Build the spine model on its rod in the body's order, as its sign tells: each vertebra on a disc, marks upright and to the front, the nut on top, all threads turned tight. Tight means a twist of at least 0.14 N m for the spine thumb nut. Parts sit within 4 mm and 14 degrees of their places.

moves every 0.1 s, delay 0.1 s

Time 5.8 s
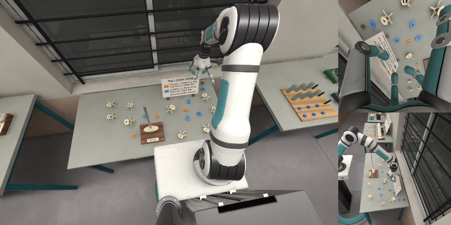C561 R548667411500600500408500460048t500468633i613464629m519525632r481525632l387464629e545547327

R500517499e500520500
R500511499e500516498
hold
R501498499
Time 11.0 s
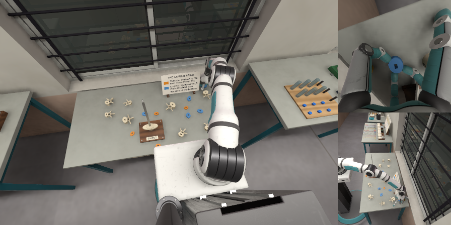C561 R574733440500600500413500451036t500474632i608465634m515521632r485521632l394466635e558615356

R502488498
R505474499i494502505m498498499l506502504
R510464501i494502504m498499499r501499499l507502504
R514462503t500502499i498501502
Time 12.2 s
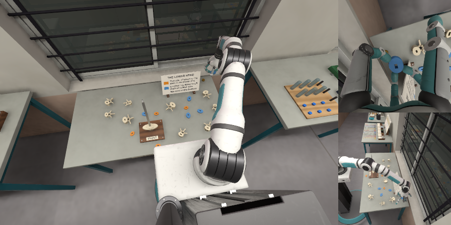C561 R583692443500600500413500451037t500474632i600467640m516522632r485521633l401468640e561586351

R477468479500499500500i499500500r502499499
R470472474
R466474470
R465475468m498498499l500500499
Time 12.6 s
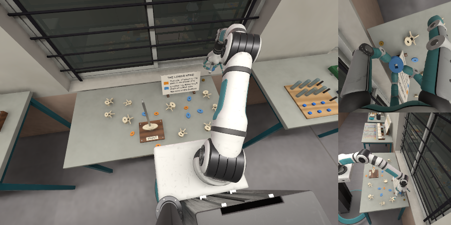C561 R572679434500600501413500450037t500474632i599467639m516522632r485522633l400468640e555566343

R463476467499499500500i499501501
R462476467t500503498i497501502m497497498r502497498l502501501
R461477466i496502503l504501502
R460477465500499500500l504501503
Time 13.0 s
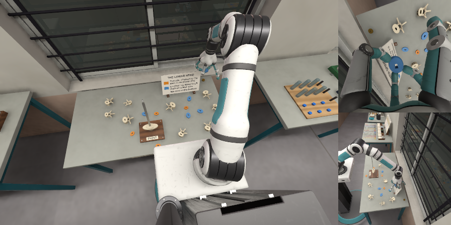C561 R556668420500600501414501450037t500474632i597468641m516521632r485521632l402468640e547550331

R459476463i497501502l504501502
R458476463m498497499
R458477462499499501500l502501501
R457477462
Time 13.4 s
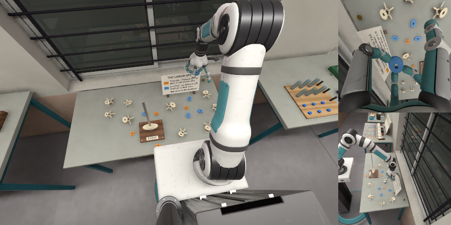C561 R537658404501600501414501449036t500474632i594469643m515521632r485521632l406469643e539538316

R456476461
R455476460499499500500
R455476460
R456476461499499501500
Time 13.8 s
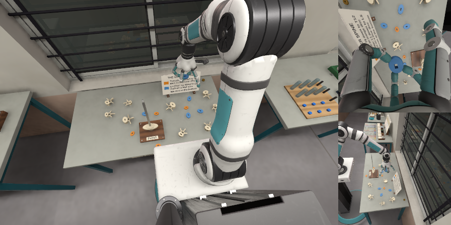C561 R518648387501600501415501448036t500474632i594469643m516521633r485521632l407470643e535530300

R456476461
R455477461500499501500
R455477460
R455476460499499501500
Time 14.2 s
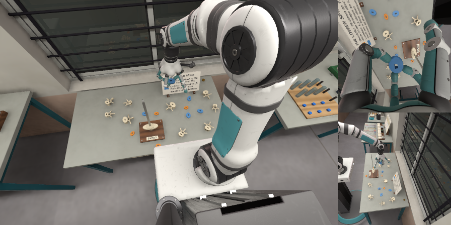C561 R498639370500600501415501447036t500474632i594469643m516521633r485521632l407470643e534526286

R455476461
R455477461499499500500
R456479462
R459481465499499501500
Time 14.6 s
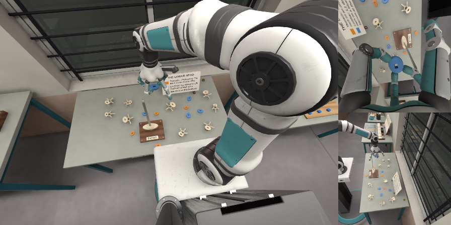C561 R478629352501600501416501446036t500474632i594469643m516521633r485521632l407470643e535525278

R469488473
R479496482
R490499491
R497499498t500502499i501500499m498498498r502499499l498499499
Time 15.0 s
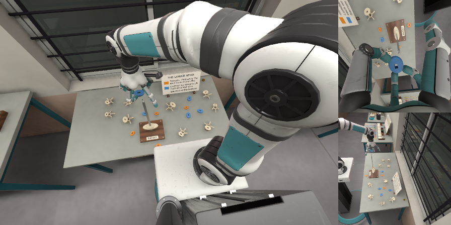C561 R466625342500600501417501445036t500474632i594469643m516521633r485521632l407470643e535525277

Ri503499498l497499498
Ri504499498l496499498
R502500499i504499498l496499498
R507507498
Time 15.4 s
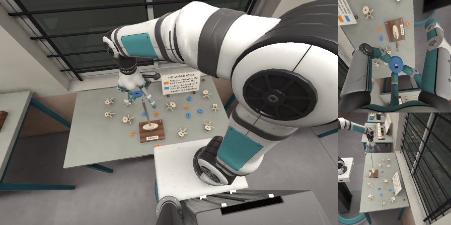C561 R465625342500600500417500445037t500474632i597468641m516521632r485521632l403469641e535525277

R512514497500499500500
R511515497
R508514497
R504512499
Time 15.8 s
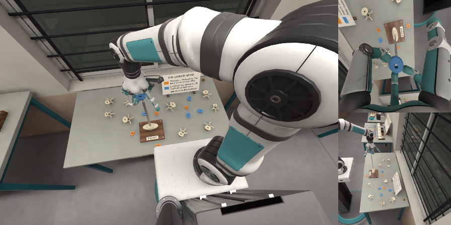C561 R469631341500600500417500444037t500474632i598468640m516521632r485521632l401468640e535524277

R502509499
R501504500
hold
hold
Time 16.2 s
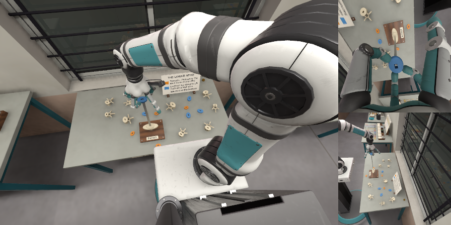C561 R469634340500600500417500444037t500474632i598468640m516521632r485521632l401468640e534525277

hold
hold
R501506499
R501514499500500501500
R501517500498500503500
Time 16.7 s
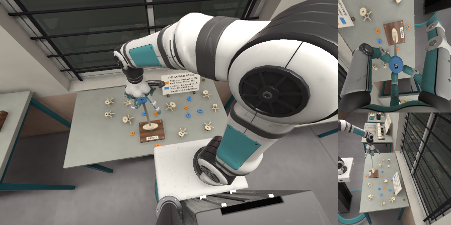C561 R469637340500600500417500444037t500474632i598468640m516521632r485521632l401468640e533525278

R502515500497500505500
R502513500495500508500
R502512500492500512500
R502512500491500514500
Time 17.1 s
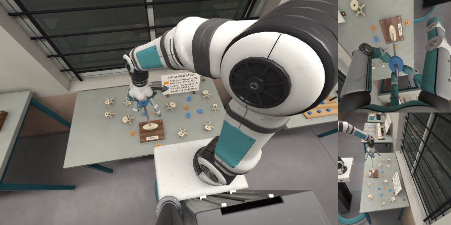C561 R469644340488599491418485445036t500474632i598468640m516521632r485521632l401468640e532525281

R502512500491500515500
R502512500490500515500i499500500r502499499l501500500
R502513500490500515500l502500501
R502514500490500515500t500502500i498501501m498497499r503498499l502501501
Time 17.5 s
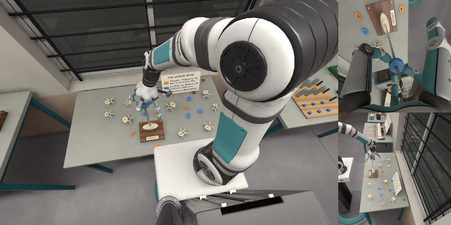C561 R469649340466591477424459449037t500475632i597468641m516522632r485522632l402468640e531527288

R503516500491500514500i498501502l503501502
R503526501494500510500t500502499i497501502r501497498l503501502
R503537500497500505500r501497498
R502544500
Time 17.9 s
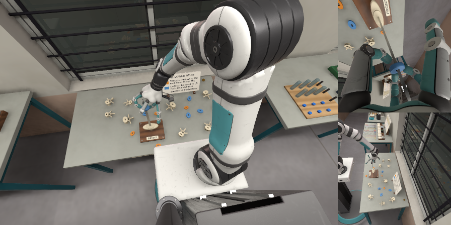C561 R469660340453583469431444454036t500477631i595469643m516523633r484521633l405469642e527531300

R502547500i499500500l501500501
R503548500500500500500i499500500
R503549500
R502548500
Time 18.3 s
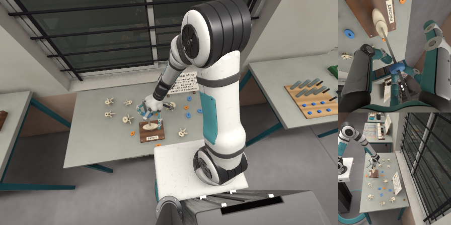C561 R469681340453582468432443454036t500477631i593470643m516523633r484521633l406469643e520540316

R502547500l499500499
R502543500
R502538500l500500499
R502528500l501500500
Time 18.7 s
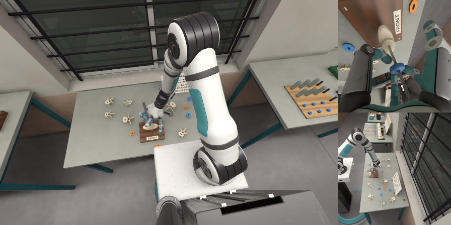C561 R469700340453582468432443454036t500477631i593470643m517523633r484521633l406469643e514553328

R502519500
R502510500
hold
hold
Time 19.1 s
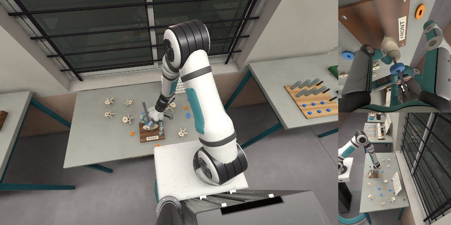C561 R469706340453583469431444454036t500478630i593470643m516524634r484521633l406469643e512557332

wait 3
R502499500t500498502i502499499m498496498r502498499l498500499
R503499501t500494505i509497495m501500501r499502502l491497495
Rt500488506i516495490m504504503r496506504l487496492
Rt500486506i513496491m504505503r495507504l485495489
R502500500t500485506i511497491m504504502r496506503l489496491
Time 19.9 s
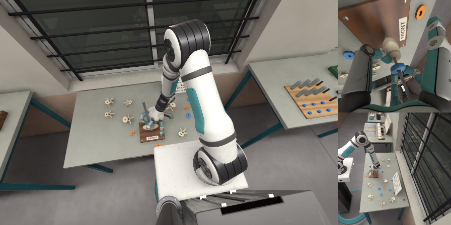C561 R469706340453583469431444454043t500475632i605466636m519527636r482525635l396466637e513557331

R503500500t500485506i504499496m502502501l493498494
R507495502t500487505
R514489506t500494502
R526491515t500501500
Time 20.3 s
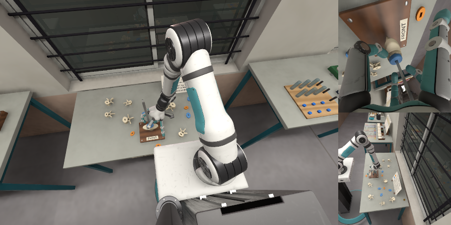C561 R472704342453583469431444454059t500460638i608465634m521529637r479529638l388464630e516555331

R538496524500502500500t500504500
R544500531502511496500
R544502533505521491500t500502500
R541502531505528487500
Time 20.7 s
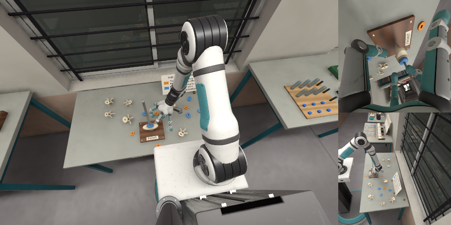C561 R488703353453585476424447461058t500463638i607465634m521529637r479529638l388464630e527554333

R538503529504532485500
R534503528503532484500
R530503526501531484500
R524502522500527487500
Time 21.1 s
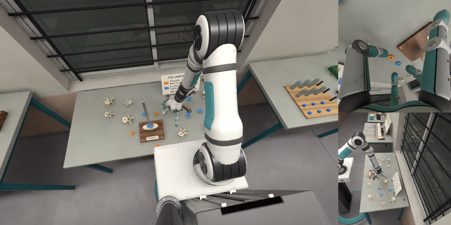C561 R504705367467595499405467500057t500464638i607465634m521529637r479529638l388464630e531551332

R518502517499521490500
R516502515499518491500
R515502514498517492500
R514501513498517492500
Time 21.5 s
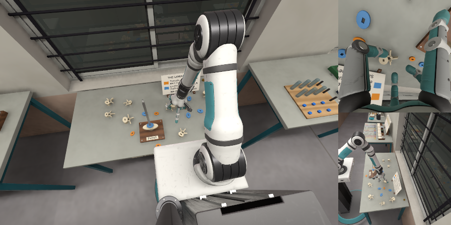C561 R513706375483598505406482531057t500464638i607465634m521529637r479529638l388464630e531551332

R514501512497517492500
R514501512497516492500
R514502512497515493500
R514501512497515494500
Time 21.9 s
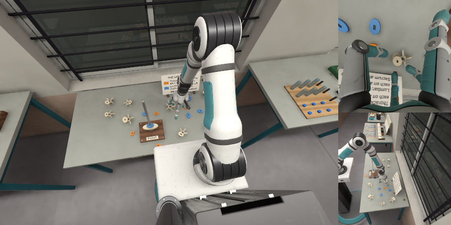C561 R519707381495600503415494553057t500464638i607465634m521529637r479529638l388464630e530554334

R512501509497513496500
R506500504
hold
hold
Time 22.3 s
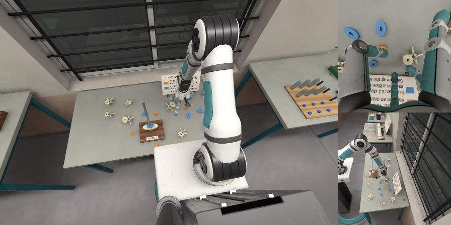C561 R522708384500600500424500565057t500464638i607465634m521529637r479529638l388464630e531556336

hold
hold
R501495499e500496500
R501486499e500488500
R501479500e500481500
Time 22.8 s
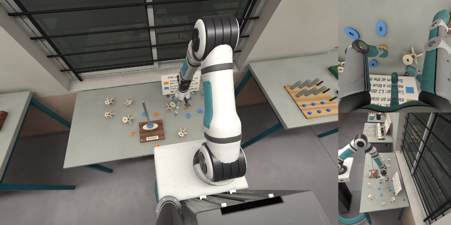C561 R522708384500600500424500564057t500464638i607465634m521529637r479529638l388464630e531554335

R501478500e500480501
R501482499e500483502
R501490499e500490502
hold
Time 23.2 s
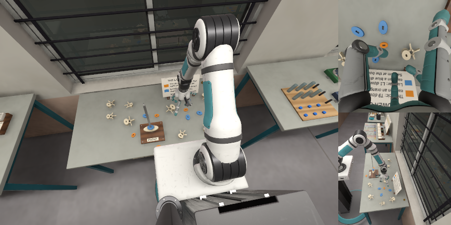C561 R522708384500600500424500564057t500464638i607465634m521529637r479529638l388464630e531555336

hold
hold
hold
R493504502500507500500
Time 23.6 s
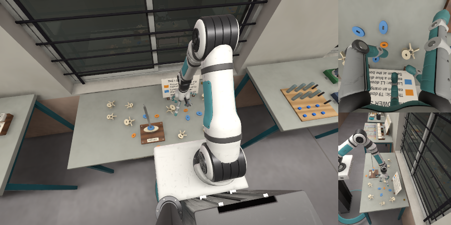C561 R522708384500600500424500564057t500464638i607465634m521529637r479529638l388464630e531556336

R485511505500514500500
R477517508500518500500
R473522509500521500500
R475526508500521500500
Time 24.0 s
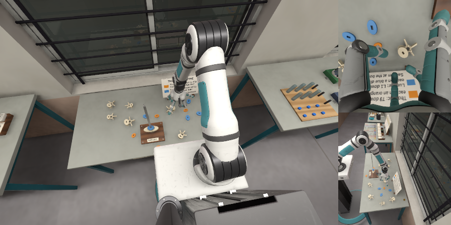C561 R513715387501600500443501582057t500464638i607465634m522529637r479529638l388464630e525563340

R480527507500518501500
R489524504501510501500
R497519501
R501510499
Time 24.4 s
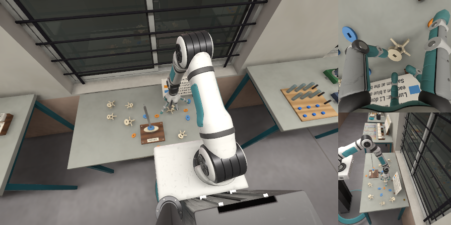C561 R507726389500600500458500591057t500464638i607465634m522529637r479529638l388464630e520573345

R501503499500500500500
hold
hold
R501507500500500501500
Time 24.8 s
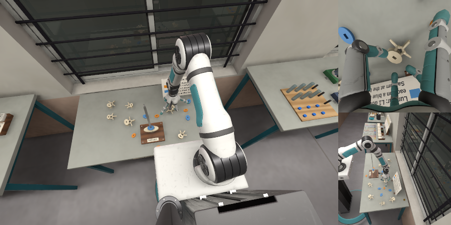C561 R507727390501600500458500591057t500464638i607465634m522529637r479529638l388464630e520574345

R501515500500499501500
R501520500
R501521501
R501518499
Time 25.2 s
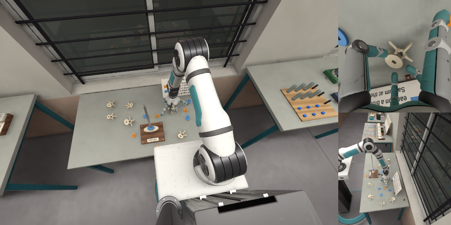C561 R507736390500600500457500590057t500464638i607465634m522529637r479529638l388464630e520581348

R501513499
R501507499
hold
hold
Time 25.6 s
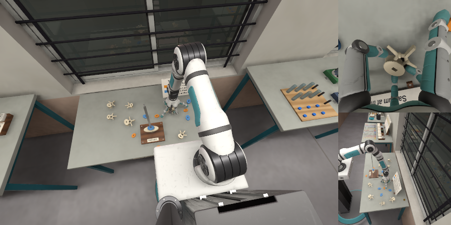C561 R507740390500600500457500590057t500464638i607465634m522529637r479529638l388464630e519584350

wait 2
Rt500502498i505498495m499498498r501499498
Rt500505495m497496495r503496495
Rt500508496m495493496r505493496
Rt500510497i505498495m494492497r506492497
Rm493491499r506491499
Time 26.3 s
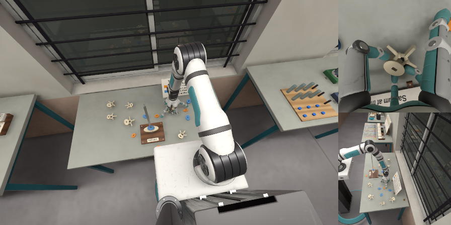C561 R507740390500600500457500590044t500470634i608465633m518524633r482524634l388464630e519584350

Rt500496502i504499496m499499498r501498498
Rt500498501i502500498m498498497r502497497l503501503
Rt500502499i498501501m497498496r504497496l506502505
R501497500t500505498i496501503r503498497
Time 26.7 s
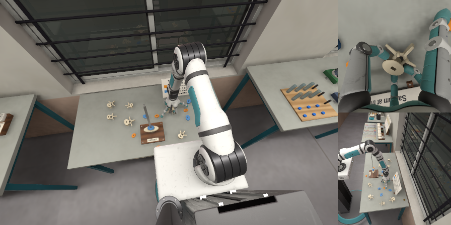C561 R507740390500600500457500590043t500468636i607466635m517522632r483522633l390464632e519584350

R501485499t500505497i496501503m495496499r505495498l506502505
R500471498500501500500t500507493i497501502l506502505
R498457494500507500500l506502505
R495447489499514500500t500507494m495495497r506494497l506502504
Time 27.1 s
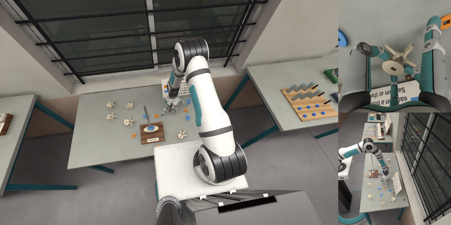C561 R507728389500600500461500592042t500470633i598468641m517521633r483523634l397467638e520574345

R492442484499522500500t500506496i502499499
R490441479498528500500m495496497r506493496l503501502
R488442477498531500500l504501503
R487442476498533500500
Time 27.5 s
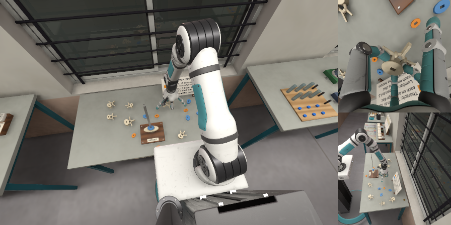C561 R502703381500600499500501600041t500470632i599468640m517521633r483523634l402468641e520553331

R487443475497534500500t500506497m494496497l502500501
R486443474497534501500l497499498
R486443474498533501500
R486443473498532501500
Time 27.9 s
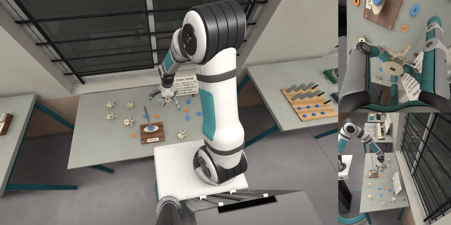C561 R496678370497600497549504587041t500470632i600467640m517520633r483522634l403468642e524537312

R485444473499532501500
R484444473499531501500
R483445471499530500500
R482446470499530500500
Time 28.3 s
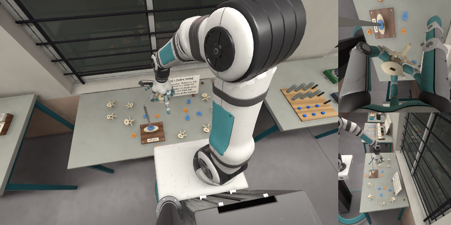C561 R488654358495600498583505555041t500470632i600467640m517520633r483522634l400468640e531527290

R480449468500530499500
R478453465500530499500
R475463461500529498500
R474474461499526497500
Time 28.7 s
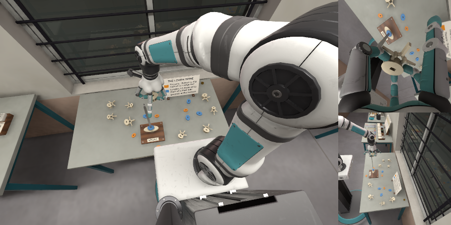C561 R478634343497600501599503513041t500470632i600467640m517520633r483522634l400468640e539524274

R479488469499520497500
R486499480499513498500t500505498m493497497r506492496
R493503490499506499500
R499501497500502500500
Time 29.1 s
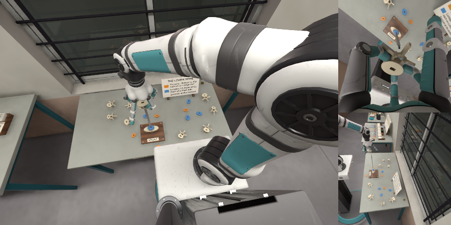C561 R472632333501600500600499492041t500469633i600467640m516520633r482522634l400468640e540524272

hold
hold
hold
hold
R500504507499502501500
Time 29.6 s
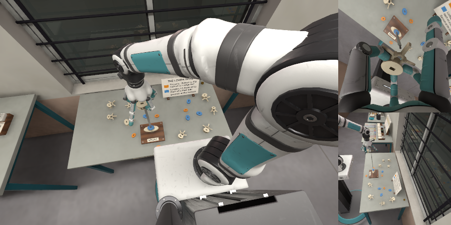C561 R471632333501600501600499491041t500469633i600467640m516520633r482522634l400468640e540524272

R500509514499505501500t500504497m495498497
R500512518500507501500t500504498r506494496
R500512517500506500500m495498498
R500511511500504500500
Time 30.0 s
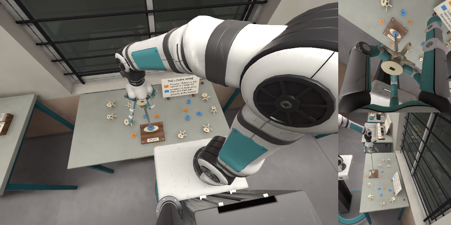C561 R471636339500600500599500484041t500469633i600467640m516520633r482521634l400468640e535525277

R500510505t500504498m496499498
R501508500l499500499
R502506499i501500499
R501504499
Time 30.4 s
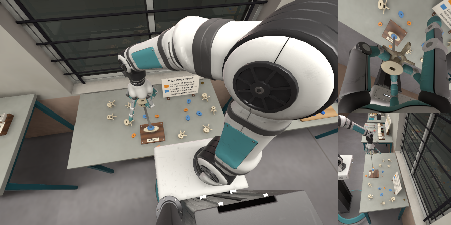C561 R471640341500600500598500481041t500469633i600467640m516520633r482521634l401468641e533525279

R501501500
Ri498501501l496498497
hold
Ri496501502
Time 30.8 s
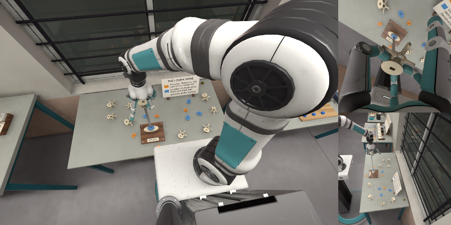C561 R471641341500600500598500482041t500469633i597469641m516520633r482521634l402468641e532525280

hold
Ri497501502l496499497
R502499500t500503499i497501502
hold
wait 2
